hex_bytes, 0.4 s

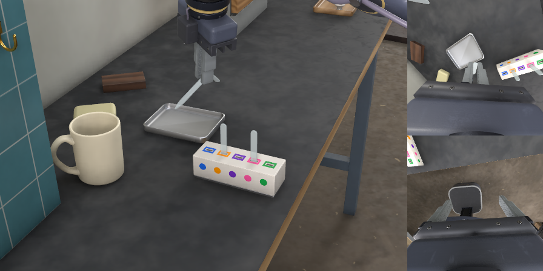R 308 294 946, 0 100 0, 46 0 89, 110. L -10 420 908, -6 98 18, 49 19 -85, 9. Camera 552, -1 51 86, 100 3 0

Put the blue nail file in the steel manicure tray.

7FF8048008008008000008907029677AF541A56F1F
